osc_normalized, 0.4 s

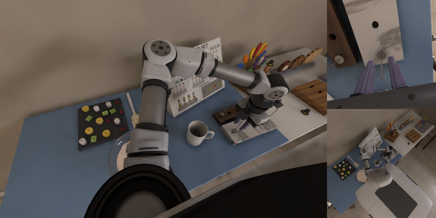R 400 -458 96, 0 0 -100, -100 3 0, 25. Base. Head -22 52. Camera 240 -28 606, 57 -23 -79, -38 -93 0

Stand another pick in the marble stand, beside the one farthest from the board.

[-0.001, 0.000, 0.084, 0.000, 0.000, 0.000, 0.55, 0.000, 0.000, 0.000, 0.000, 0.000]
